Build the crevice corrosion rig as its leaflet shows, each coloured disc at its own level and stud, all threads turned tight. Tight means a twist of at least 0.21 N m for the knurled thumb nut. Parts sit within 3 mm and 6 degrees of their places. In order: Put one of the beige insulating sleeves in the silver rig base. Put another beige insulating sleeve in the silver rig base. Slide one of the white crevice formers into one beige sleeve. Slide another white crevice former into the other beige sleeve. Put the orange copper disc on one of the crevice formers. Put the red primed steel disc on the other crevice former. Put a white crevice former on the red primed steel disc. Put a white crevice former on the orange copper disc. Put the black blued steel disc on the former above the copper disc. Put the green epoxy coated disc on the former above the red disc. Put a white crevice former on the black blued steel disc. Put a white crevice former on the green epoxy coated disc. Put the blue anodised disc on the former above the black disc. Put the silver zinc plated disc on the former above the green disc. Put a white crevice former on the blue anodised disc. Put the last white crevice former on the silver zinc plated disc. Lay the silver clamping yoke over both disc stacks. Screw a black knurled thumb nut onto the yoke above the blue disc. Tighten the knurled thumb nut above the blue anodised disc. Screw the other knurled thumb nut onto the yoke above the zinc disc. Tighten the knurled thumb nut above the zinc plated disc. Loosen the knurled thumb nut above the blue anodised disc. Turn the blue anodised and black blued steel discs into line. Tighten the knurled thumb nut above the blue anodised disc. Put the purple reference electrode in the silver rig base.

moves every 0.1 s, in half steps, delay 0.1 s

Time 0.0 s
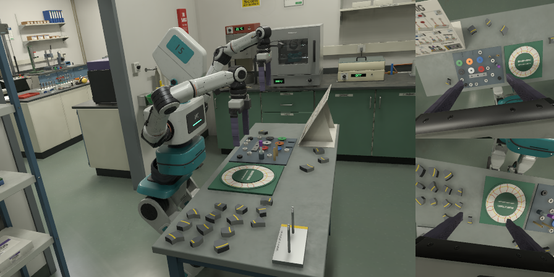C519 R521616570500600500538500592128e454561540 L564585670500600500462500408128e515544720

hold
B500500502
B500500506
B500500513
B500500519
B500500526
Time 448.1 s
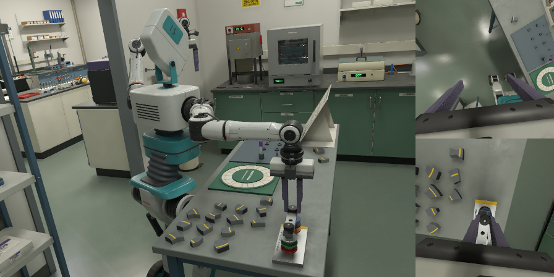C519 R551650484500600500599500485028e484584517 L464564749500600500572500431128e400523721

R500500500500386500500
R500500500501386503500e502504501
R500500500499390502511
R500500500499422502500
R500500500499456502500
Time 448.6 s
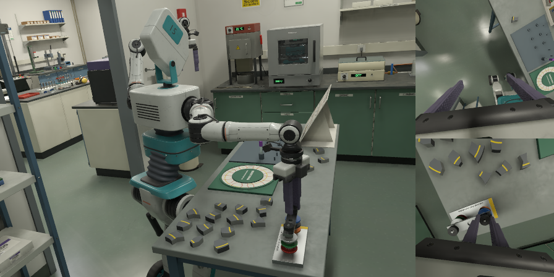C519 R551650484500600500568500573034e484584517 L464564749500600500572500431128e400523721

R500500500500480500500
hold
hold
hold
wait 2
R500500500500548500500e500504500
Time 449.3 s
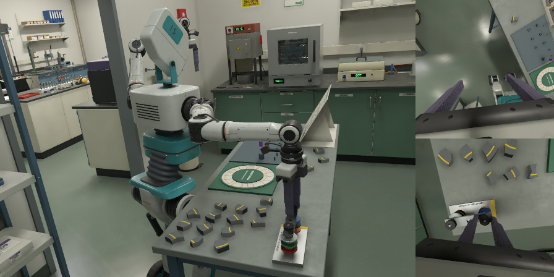C519 R551650484500600500561500579039e484584517 L464564749500600500572500431128e400523721

R500500500500598500500
R500500500500612500500e504500499
R500500500500612500500
R499498502501614498500
R500500500501614498500e496500501
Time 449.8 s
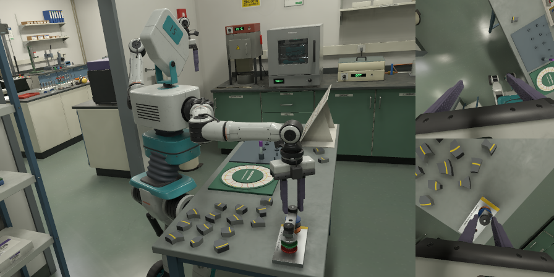C519 R551650484499600500600501501039e484584517 L465564749500600500572500431128e400523721

R500500500500614500500
R502500501500612500500e504502499
R500500500500612500500
R500500500501614498500
R500500500501614498500e498498499
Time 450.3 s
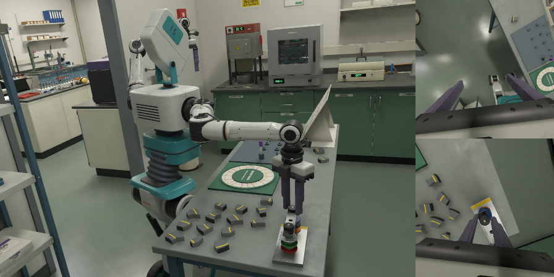C519 R551650484500600500537500407039e484583517 L465564749500600500572500431128e400523721

R500500500500612500500
R500500500498612499500e498500499
R500500500498614499500
R500500500501614498500
R500500500500614500500e497498501
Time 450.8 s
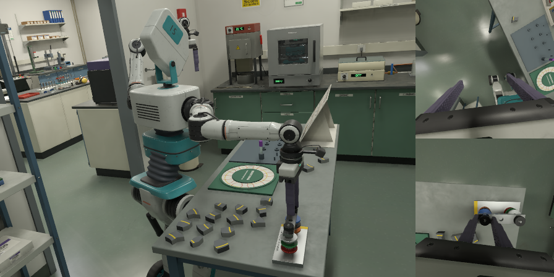C519 R551650484500600500444500417039e484583517 L464564749500600500572500431128e400523721

R498500499500612500500
R500500500500612500500
R500500500500614500500e502494501
R502500501500614500500
R500500500500612500500e497498501
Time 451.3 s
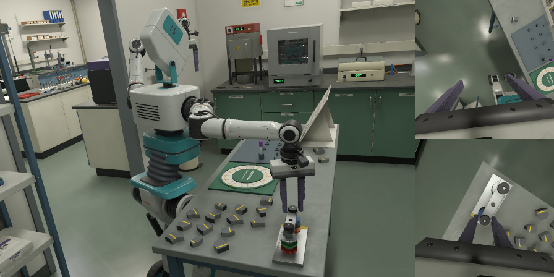C519 R551650484500600500401500511039e484581518 L464564749500600500572500431128e400523721

R500500500498612499500
R500500500500614500500
R498500499500614500500e502496501
R500500500500612500500
R500500500501606498479
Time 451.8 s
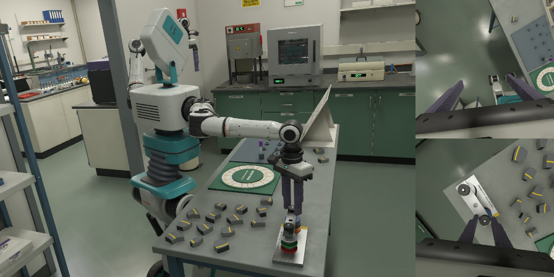C519 R551650484499600499463500593039e484580518 L464564749500600500572500431128e400523721

R500500500500578500500
R500500500500544500500
R502500501500518500500
R500500500
hold
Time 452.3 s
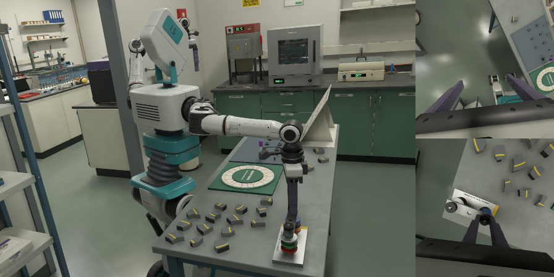C519 R551650484499600500513501599028e484578518 L465564749500600500572500431128e400523721

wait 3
R500500500500452500500e496514499
R500500500500404500500
R500500500500388500500
R500500500500386500500
R500500500502386501500e503508499
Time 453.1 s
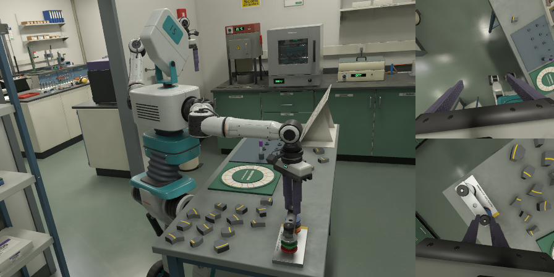C519 R551650484500600499438501578028e484579518 L465564749500600500572500431128e400523721

R500500500501388503500
R500500500499388502500e503508499
R500500500499386502500
R500500500501386503500
R500500500501386503500e502506501
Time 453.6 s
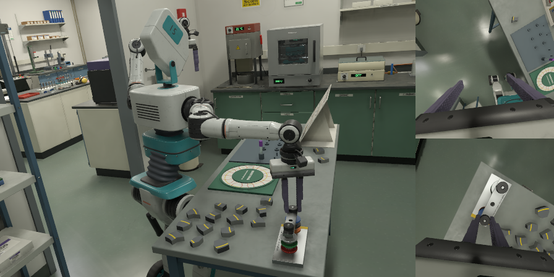C519 R551650484500600500400500493028e483581518 L464564749500600500572500431128e400523721

R500500500499386502500
R500500500500386500500
R500500500499386502500e500506500
R500500500499388502500
R500500500499388502500
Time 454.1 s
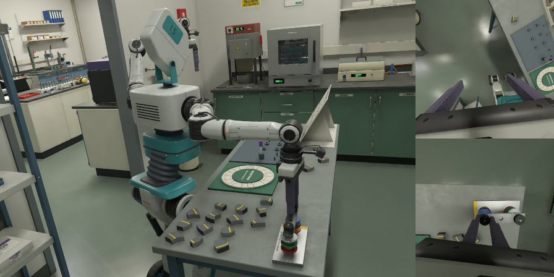C519 R551650484500600500460500408028e484582517 L465564749500600500572500431128e400523721

R500500500500386500500e503506499
R500500500500386500500
R500500500499386502500
R500500500499386502500e500504500
R500500500499386502500
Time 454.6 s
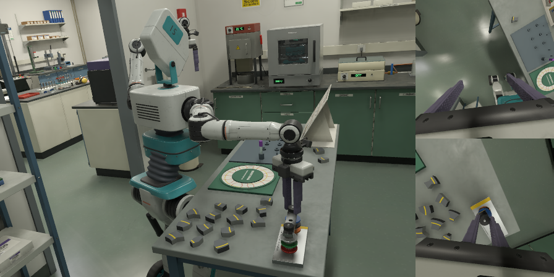C519 R551650484500600499563500422028e484583517 L465564749500600500572500431128e400523721

R500500500502388501500
R500500500501388503500e502506501
R500500500499386502500
R500500500499386502500
R500500500499386502500e504498499
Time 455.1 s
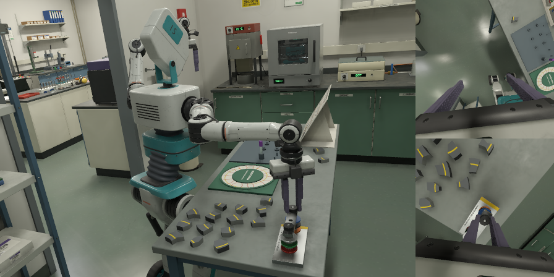C519 R551650484500600500596500529028e483584517 L464564749500600500572500431128e400523721

R500500500499392502511
R500500500499424502500
R500500500499458502500
R500500500499482502500
R500500500499494502500
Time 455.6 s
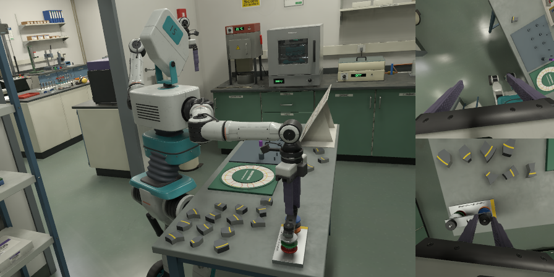C519 R551650484500600500561500579039e484584517 L465564749500600500572500431128e400523721

hold
hold
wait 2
R500500500500548500500e500506500
R500500500500598500500
R500500500501612498500
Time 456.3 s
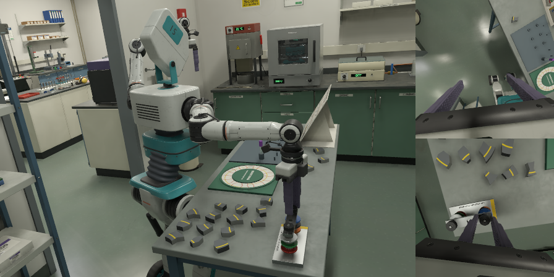C519 R551650484499600500579501562039e484584517 L465564749500600500572500431128e400523721

R500500500498612499500e500500500
R500500500498614499500
R500500500501614498500
R498500499501614498500e498502499
R500500500500614500500
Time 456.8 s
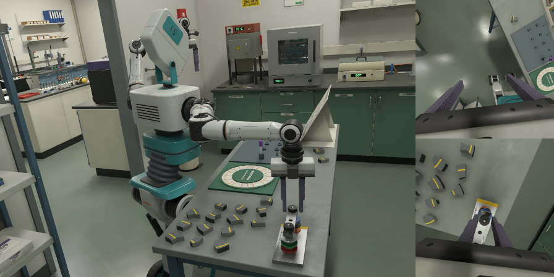C519 R551650484499600500591500459039e484584517 L465564749500600500572500431128e400523721

R502500501498612499500
R500500500498612499500e496500501
R500500500501614498500
R500500500501614498500
R500500500498612499500e500496500
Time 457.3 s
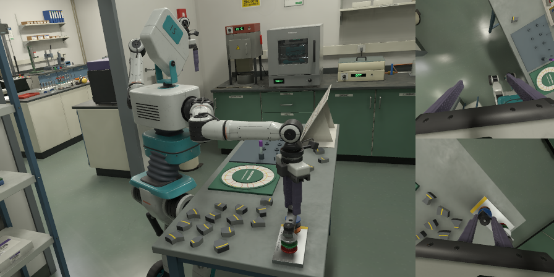C519 R551650484499600500517500401039e484583517 L464564749500600500572500431128e400523721

R500500500498612499500
R500500500500614500500e502498501
R500500500500614500500
R500500500498612499500e496500501
R500500500498612499500
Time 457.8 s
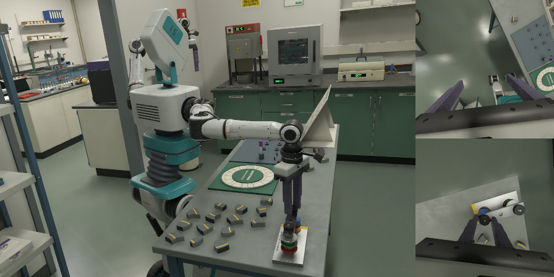C519 R551650484499600500421499439039e484582518 L464564749500600500572500431128e400523721

R500500500501614498500
R500500500501614498500e500496500
R500500500500614500500
R500500500500612500500e502494501
R500500500498612499500
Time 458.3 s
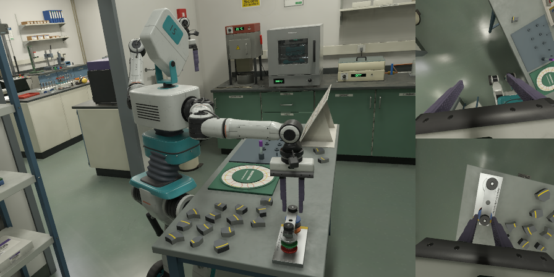C519 R551650484500600500414500551039e484580518 L464564749500600500572500431128e400523721

R500500500498614499500e500496500
R500500500500614500500
R500500500501606498479
R500500500500576500500e497498501
R500500500500544500500
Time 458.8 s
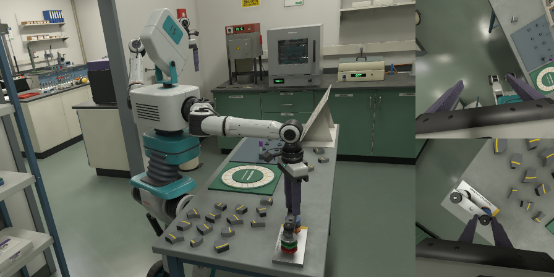C519 R551650484500600499492501600039e484578518 L465564749500600500572500431128e400523721

R502500501500520500500
R500500500
hold
hold
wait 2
R500500500500450500500
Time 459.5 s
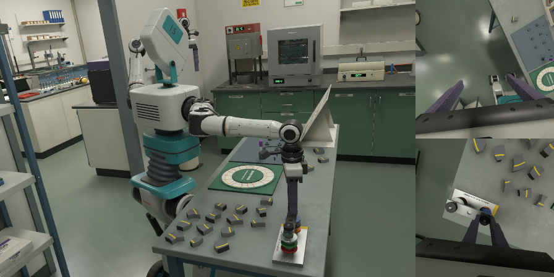C519 R551650484500600499513501599029e484579518 L464564749500600500572500431128e400523721

R500500500500402500500
R500500500500388500500e501508498
R500500500501388503500
R500500500501386503500e504508499
R500500500502386501500
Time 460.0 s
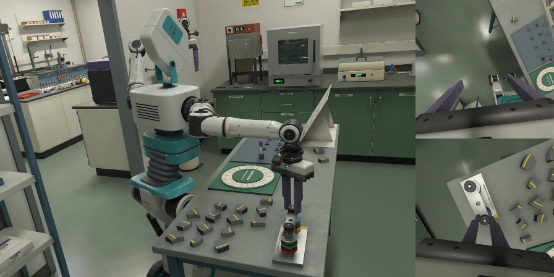C519 R551650484499600499430500571029e484580518 L464564749500600500572500431128e400523721

R500500500502388501500e503510499
R500500500500388500500
R500500500499386502500
R500500500499386502500e503506499
R500500500499386502500
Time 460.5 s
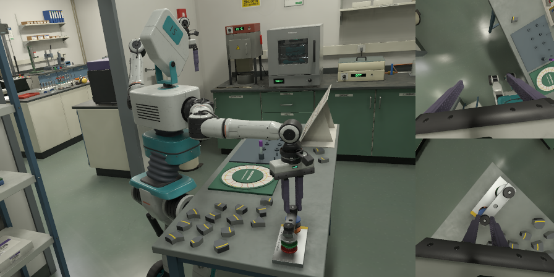C519 R551649484500600500408500461029e483582518 L465564749500600500572500431128e400523721

R500500500499386502500
R500500500499386502500e507504498
R500500500499386502500
R500500500499386502500
R500500500499386502500e504502499
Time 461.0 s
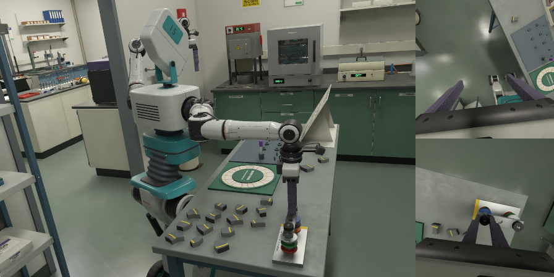C519 R551649484500600500492500400029e484582517 L464564749500600500572500431128e400523721

R500500500499388502500
R500500500499388502500e500508500
R500500500499386502500
R500500500499386502500
R500500500499386502500e497502501
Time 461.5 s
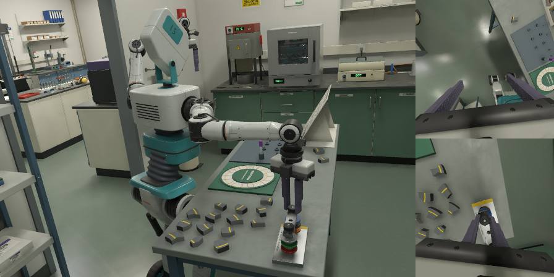C519 R551649484500600499584500446029e484583517 L464564749500600500572500431128e400523721

R500500500500386500500
R500500500501386503500
R500500500501386503500e502502501
R500500500501388503500
R500500500499394502510
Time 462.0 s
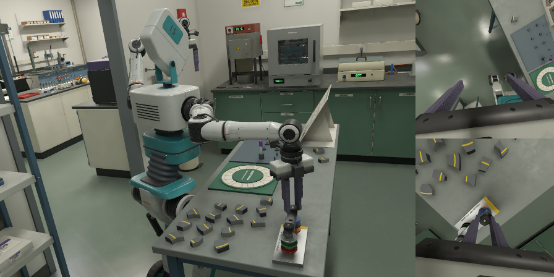C519 R551649484500600500587500550029e483584517 L465564749500600500572500431128e400523721

R500500500499422502500e504504499
R500500500499456502500
R500500500499482502500
hold
hold
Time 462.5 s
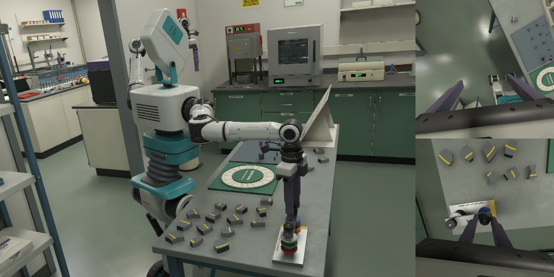C519 R551649484499600499561501580039e484584517 L465564749500600500572500431128e400523721

R500500500500500500500
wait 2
R500500500500548500500
R500500500500596500500
R500500500500612500500e497500501
R500500500498614499500
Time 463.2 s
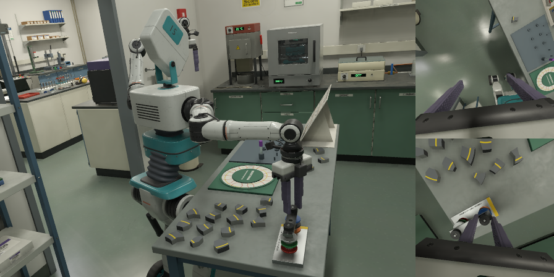C519 R551649484499600500594501534039e484584517 L465564749500600500572500431128e400523721

R500500500498614499500
R500500500501614498500e500500500
R500500500501612498500
R500500500498612499500e500500500
R500500500498614499500
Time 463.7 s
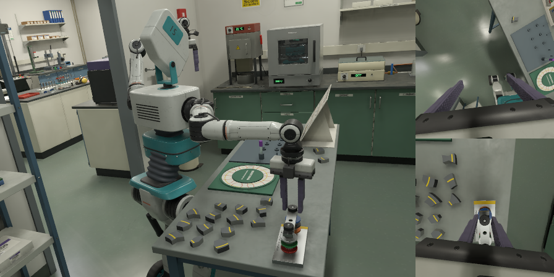C519 R551649484499600500581500441039e484583517 L465564749500600500572500431128e400523721

R500500500501614498500e496502501
R498500499501614498500
R500500500498612499500
R500500500498612499500e500496500
R502500501501614498500
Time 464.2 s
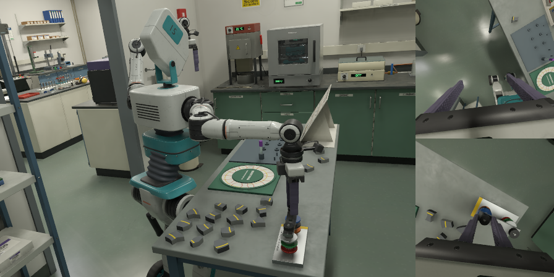C519 R551649484499600499486499401039e484582517 L464564749500600500572500431128e400523721

R500500500501614498500e503502499
R500500500498612499500
R500500500498612499500
R500500500500614500500e497498501
R500500500500614500500
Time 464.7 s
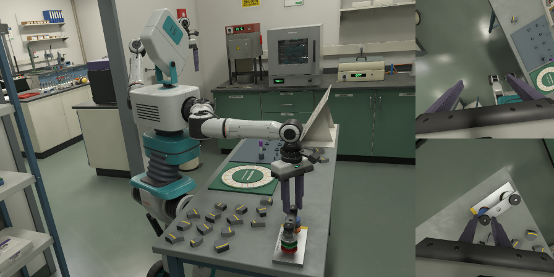C519 R551649484500600500403499477039e484581518 L465564749500600500572500431128e400523721

R500500500500614500500
R500500500498614499500e500498500
R500500500498612499500
R500500500501612498500
R500500500501614498500e500496500
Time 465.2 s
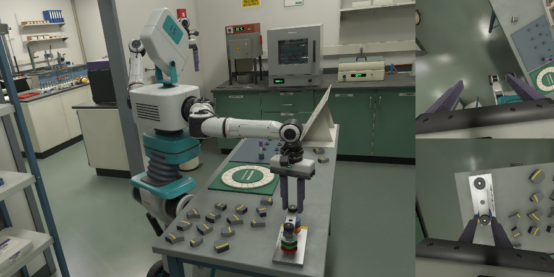C519 R551649484500600499427500568039e484580518 L464564749500600500572500431128e400523721

R500500500500614500500
R500500500500606500480
R500500500500576500500e502494501
R500500500500544500500
R500500500500518500500
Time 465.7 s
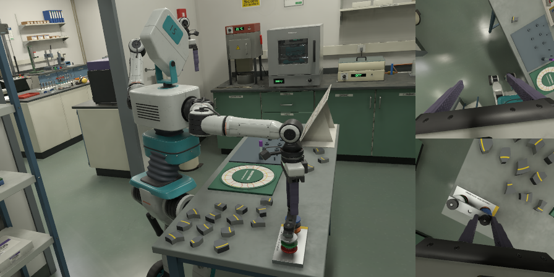C519 R551649484499600500507500600035e484578518 L464564749500600500572500431128e400523721

R500500500500504500500
hold
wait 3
R500500500500452500500
R500500500500404500500e496512499
R500500500500388500500
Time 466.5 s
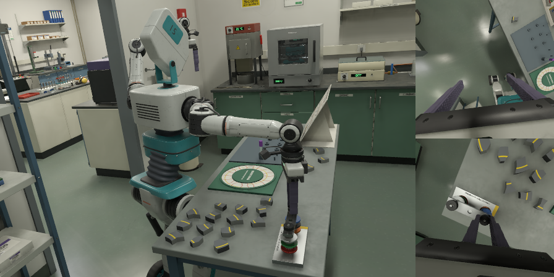C519 R551649484500600500497500600028e484578518 L465564749500600500572500431128e400523721

R500500500500388500500
R500500500500388500500e498508499
R500500500501386503500
R500498500501386503500
R500500500500386500500e498506499
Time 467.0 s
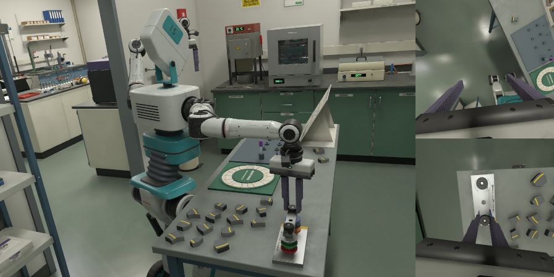C519 R551649484500600500411500545028e484581518 L464564749500600500572500431128e400523721

R500500500500386500500
R500500500502388501500e500508500
R500500500501388503500
R500498500499386502500
R500498500500386500500e498508499
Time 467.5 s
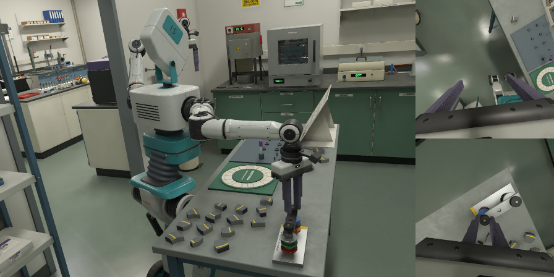C519 R551649484500600500418500442028e484582517 L465564749500600500572500431128e400523721

R500498500500388500500
R500498500499388502500
R500498500499386502500e504502499
R500498500499386502500
R500498500500386500500
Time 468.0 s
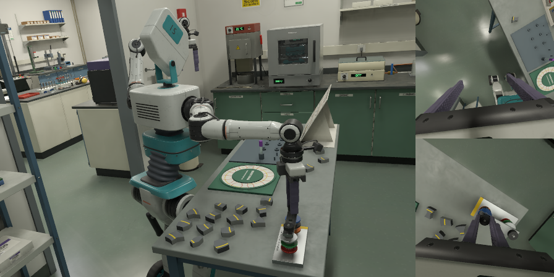C519 R551649484499600500513500401028e484583517 L465564749500600500572500431128e400523721

R500498500502386501500e504504499
R500498500501388503500
R500498500499388502500
R500498500500386500500e498502499
R500498500502386501500
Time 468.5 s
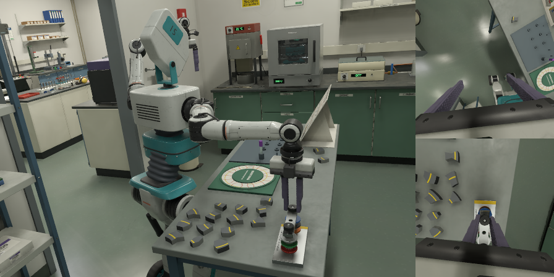C519 R551649484500600499597500476028e484584517 L465564749500600500572500431128e400523721

R500498500501386503500
R500498500499388502500e504502499
R500498500499394502511
R500498500499422502500
R500500500499456502500
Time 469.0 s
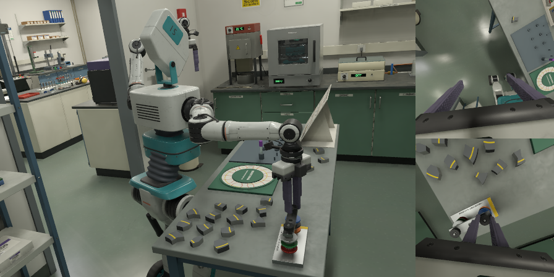C519 R551649484500600500576500565028e484584517 L465564749500600500572500431128e400523721

R500500500499482502500
R500500500
R500500500500500500500
hold
hold
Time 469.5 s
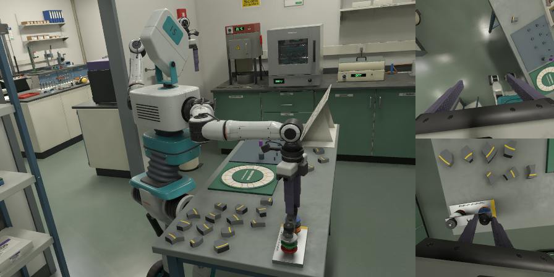C519 R551649484499600500561501579039e484584517 L465564749500600500572500431128e400523721

hold
R500500500500548500500e503506499
R498500499500596500500
R500500500500612500500
R500500500498614499500e500498500
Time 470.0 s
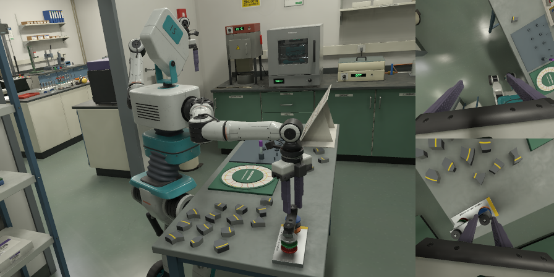C519 R551649484499600500594501533039e484583517 L464564749500600500572500431128e400523721

R500500500498614499500
R500500500501612498500e496502501
R500500500501612498500
R500500500500614500500
R500500500500614500500e497500501
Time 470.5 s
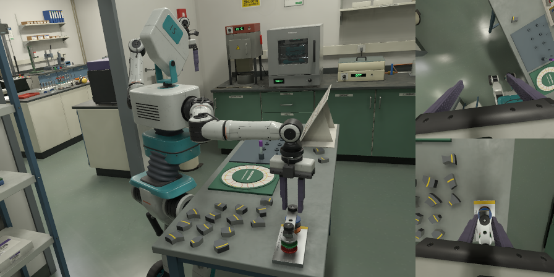C519 R551649484499600500580500440039e484583517 L464564749500600500572500431128e400522721

R500500500498612499500
R500500500498612499500
R500500500499614497500e498498499
R500500500499614497500
R500500500501612498500e503502499
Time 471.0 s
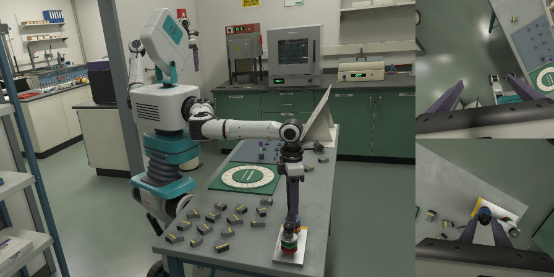C519 R551649484500600499484499401039e484582517 L464564749500600500572500431128e400523721

R500500500500612500500
R502500501500614500500
R500498500498614499500e496498501
R500500500498612499500
R500500500501612498500
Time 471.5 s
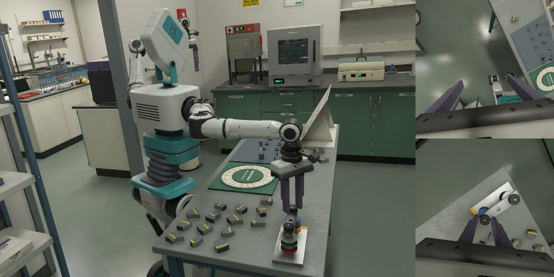C519 R551649484500600499405499467039e484582518 L465564749500600500572500431128e400523721

R500500500501614498500e500498500
R500500500500614500500
R500500500500612500500
R500500500500612500500e497496501
R500500500500614500500
